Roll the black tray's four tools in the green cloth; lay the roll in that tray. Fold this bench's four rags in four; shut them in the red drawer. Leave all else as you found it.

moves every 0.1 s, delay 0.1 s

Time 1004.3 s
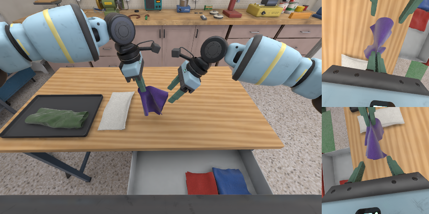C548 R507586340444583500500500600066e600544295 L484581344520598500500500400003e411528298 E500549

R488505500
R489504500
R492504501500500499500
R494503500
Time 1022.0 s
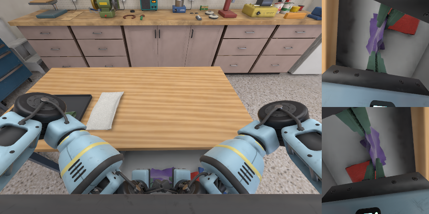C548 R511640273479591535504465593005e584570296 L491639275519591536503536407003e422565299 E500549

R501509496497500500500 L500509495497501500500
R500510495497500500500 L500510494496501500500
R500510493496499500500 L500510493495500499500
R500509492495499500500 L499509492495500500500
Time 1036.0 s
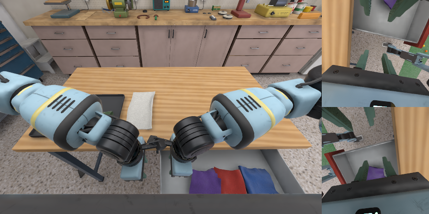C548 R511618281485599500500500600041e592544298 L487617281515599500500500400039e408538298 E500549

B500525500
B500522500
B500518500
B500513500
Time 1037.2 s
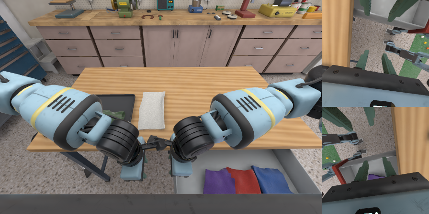C548 R511617282485599500500500600041e592544298 L486617282515599500500500400039e407537297 E500549

R497487522 L497487522
R496485526500500500503 L496485527500500500503
R496484530 L495485531
R496485533500500500503 L495486533
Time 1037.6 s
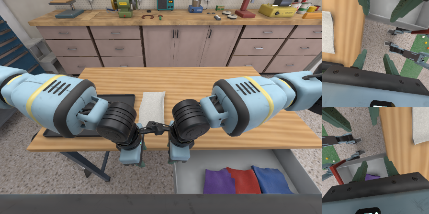C548 R509611293485599500500500600048e593540298 L485611293515599500500500400049e403533295 E500549

R495488533 L495489534
R494491533e493494502 L495491534501500500504e498495498
R494493535e492496502 L496493535e499496500
R494494538500500501503e491499503 L496494538500500499500
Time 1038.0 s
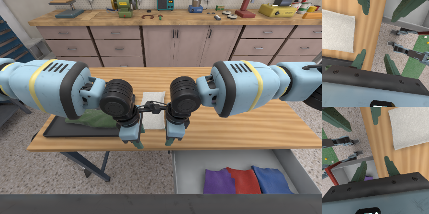C548 R506606310484599500500500600054e590538299 L482606310516599500500500400053e401531294 E500549

R493495539500500502500 L496496540500500498500
R492495540500500503500 L496496541500500498503
R493496540 L496496541501500498500e504502502
R494497540500500502500 L496497540501500498500
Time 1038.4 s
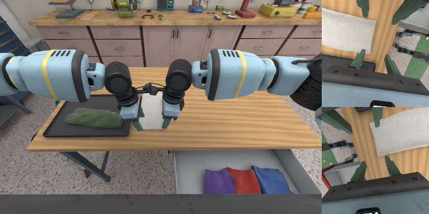C548 R503604326482598500500500600054e586540300 L481604326518598500500500400056e402533295 E500549

R495499537 L497499538
R496501536 L497501537500500499500
R497503535 L498503535
R498506535e479505504 L497506536e517507507
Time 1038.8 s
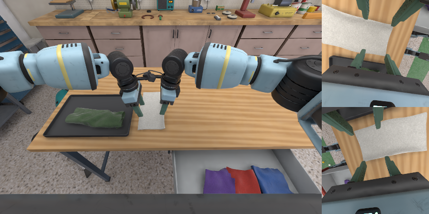C548 R501605344480598499500501600054e578543302 L479605344520598499500499400056e407537297 E500549

R498508534e477506503 L498508535
R499508532e477508502 L498509532
R499509525e480508501 L499508525
R500507517500500500500 L499507518
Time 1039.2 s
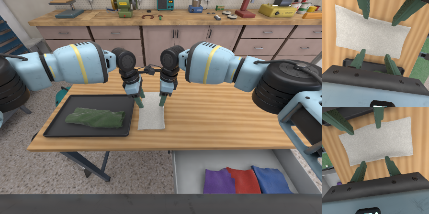C548 R500608355480598500500500600054e568546303 L479608355520598499500499400056e415541300 E500549

R500503509 L500503510
hold
L500500500
hold
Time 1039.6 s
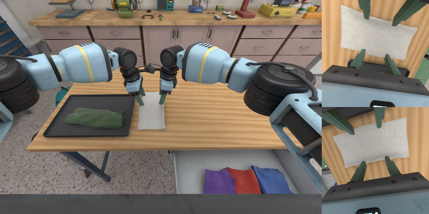C548 R500609357480598500500500600054e566547303 L479609358520598500500500400056e417542301 E500549

R500501500
R500504500 L500504500
R500508500 L500507500
R499512499 L500512500
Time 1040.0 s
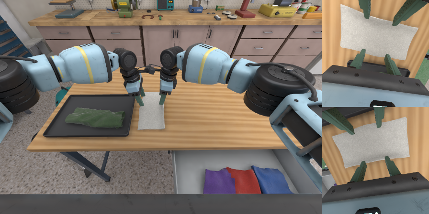C548 R500610357480598500500500600054e565548303 L479610357520598500500500400056e417543301 E500549

R499514499 L500514500
R499515499500501500500 L500516500
R499517498 L501516500
R499516498 L501516500
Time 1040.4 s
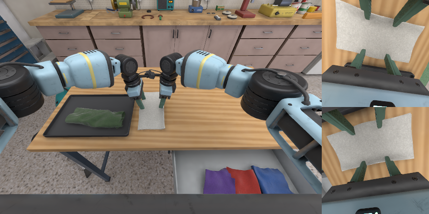C548 R500617357480598500501500600054e565551303 L479617357520598500500500400056e418547301 E500549

R499514499 L500514500
R499512499 L500512500
R499509499 L500509500
R500504500
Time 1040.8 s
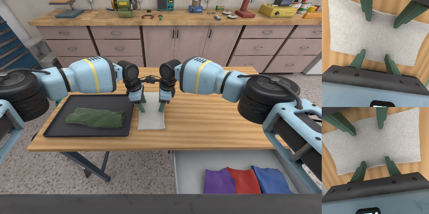C548 R499622356480598500501500600054e564554303 L479622358520598500500500400056e419550301 E500549

hold
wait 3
R501501500
hold
hold
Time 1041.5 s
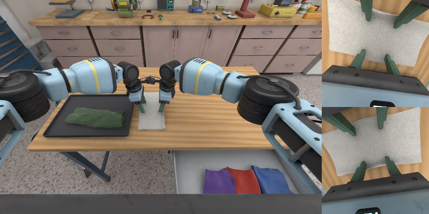C548 R499622356480598500501500600054e564554303 L479622358520598500500500400056e419550301 E500549

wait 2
R500502500 L500502500
R500504500 L501504500
R499505500 L501506500
R499504500 L501506500
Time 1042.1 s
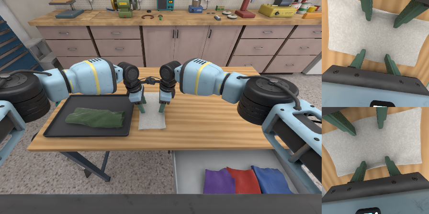C548 R499623356480598500501500600054e564555303 L479623358520598500500500400056e419550301 E500549

R499503500 L501507500
R500504501500500500495 L501507500500500500493
R500504501
R500505501500500500497
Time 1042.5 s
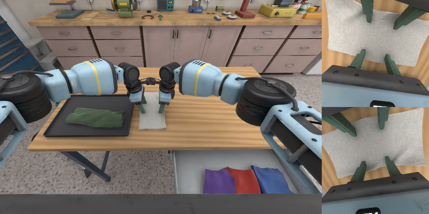C548 R499624357480598500501500600050e564556303 L479623358520598500500500400050e419551302 E500549

L500506500
R500505501500500500494 L500506500500500500490
R500506501 L500506500500500500490
R500506501500500500490 L500506501500500501495
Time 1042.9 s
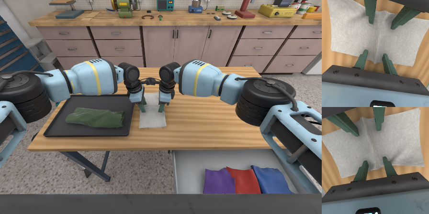C548 R499624357480598500501500600042e563556303 L479623358520598500500500400040e419551302 E500549

R500505501500500500490
L500506501500500500497
hold
R501506501500500500494 L499506500500500500494
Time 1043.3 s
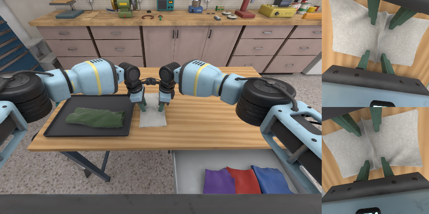C548 R499624357480598500501500600033e564556303 L479623358520598500500500400033e420551302 E500549

hold
R501506501500500500490 L499507501500500500490
L499507501500500500490
R500506500499500500490 L499507500500500500494
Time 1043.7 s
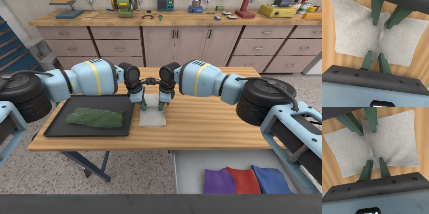C548 R499624357480598501500499600021e564556303 L479623358520598501500501400019e419551302 E500549

R500506500499500499490
R500506501500500499493 L499507500499500501493
R500506501500500500493 L499506500499500501493
L499506501
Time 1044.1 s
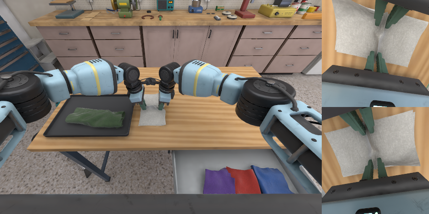C548 R499624357480598501500499600008e564556303 L479623358520598500500500400008e419551302 E500549

L499507501
hold
hold
R500506500
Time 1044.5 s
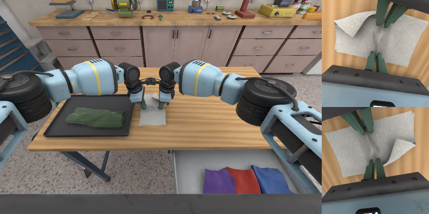C548 R499624357480598501500499600008e564556303 L479623358520598500500500400007e419551302 E500549

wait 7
R500507501
hold
hold
R500506500
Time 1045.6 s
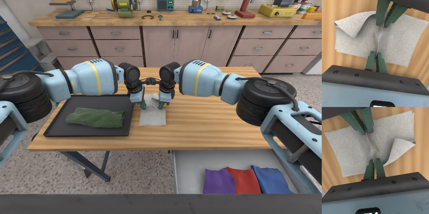C548 R499624357480598501500499600007e564556303 L479623358520598500500500400007e420551302 E500549

hold
hold
R499507500
hold
R500506500
L499508501
hold
L499507501
R499507501
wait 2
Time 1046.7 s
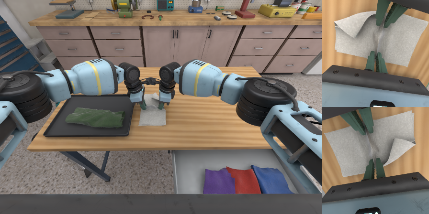C548 R499624357480598501500499600007e564556303 L479623358520598500500500400007e420551302 E500549

R500506500
hold
hold
hold
R499507500
hold
hold
R500506500
hold
hold
R499507500
hold
hold
hold
R500506500
L499508501
hold
R499507500 L499507501
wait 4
R500506500
hold
hold
R499507500
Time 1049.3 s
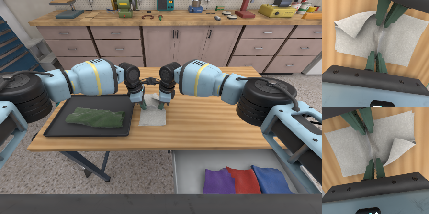C548 R499624357480598501501499600007e564556303 L479623358520598500500500400007e420551302 E500549

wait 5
R500501502500500500500 L500501502
hold
L500502501500500500495
R499502499
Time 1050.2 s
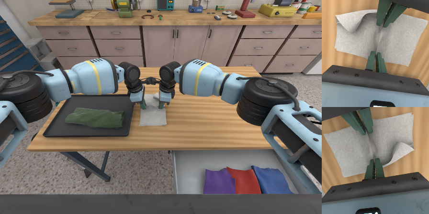C548 R499623357480598501501499600004e564555302 L480623358520598500500500400004e420550301 E500549

L499502500
hold
hold
R500500500 L500500500
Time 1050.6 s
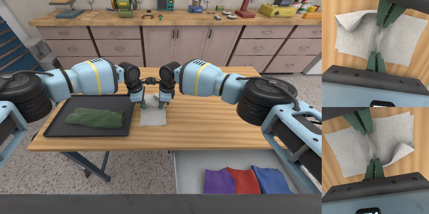C548 R499623357480598501501499600004e564555303 L480623358520598500500500400004e420551301 E500549

hold
hold
hold
R500501500500500500515 L500501500500500500515
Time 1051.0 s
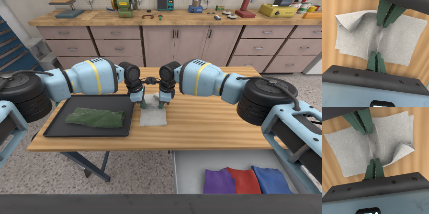C548 R499623357480598501501499600004e564555303 L480623358520598500500500400004e420550301 E500549

hold
hold
L500501500
R500501500500500500490 L500501500500500500491
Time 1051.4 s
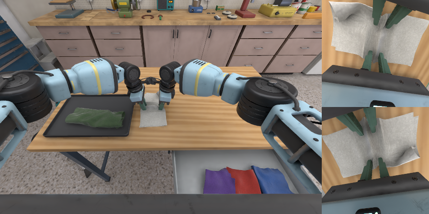C548 R499623357480598501501499600019e564555303 L480623358520598500500500400019e420550301 E500549

R500501500500500500490 L500501500500500500491
R500501500500500500490 L500501500500500500492
L500501500500500500495
hold
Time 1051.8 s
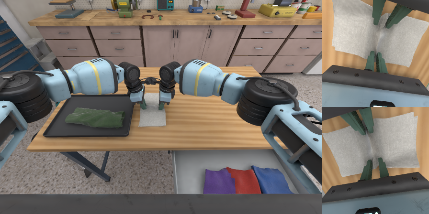C548 R499623357480598501501499600015e564555303 L480623358520598500500500400004e420550301 E500549

R500500500500500500492
hold
R500501500500500500495
L500501500500500500490
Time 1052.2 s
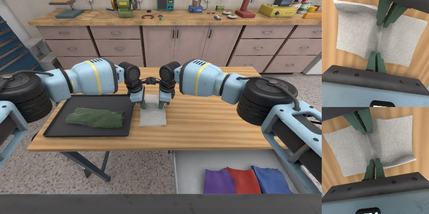C548 R499623357480598501501499600003e564555303 L480623358520598500500500400004e420550301 E500549

hold
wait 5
R500500499499500500500 L500500499
R500497498498500500500 L499498498
R499491498498500500500 L499492498
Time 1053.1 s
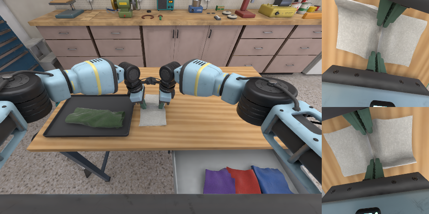C548 R499623356480598500501500600003e564555302 L479623357520598500500500400003e419550301 E500549

R499484499 L500485499499501500500
R500480498 L501481499
R502480498 L501481498500500500500
R502478497 L501479496
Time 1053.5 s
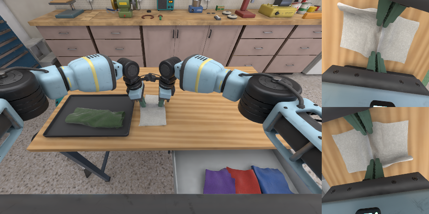C548 R499616356480598499500501600003e566551303 L480617357520598500499500400003e418547301 E500549

R502477495 L501477495
R502475493 L503475493e495484499
R503474491e511483500 L504474491e495483498
R504475490e512483499 L504475490e495484498
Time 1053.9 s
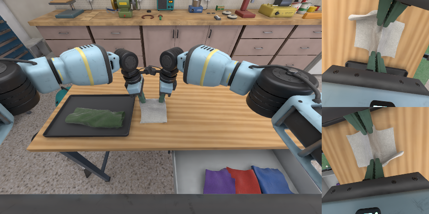C548 R500606353480598499500501600003e570545303 L481606354520598500499500400003e415540300 E500549

R504477490e512486499 L504476490
R505481489e512489499 L504481488
R505483488 L505484488
R505488487 L505488488
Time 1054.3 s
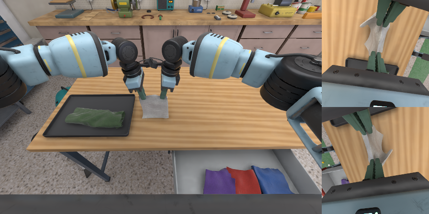C548 R502597348480598499501501600003e576540302 L482597350520598500499500400003e413535299 E500549

R505493486 L505493486
R505495485 L506495484
R506496482 L507496481
R507497479 L508497479
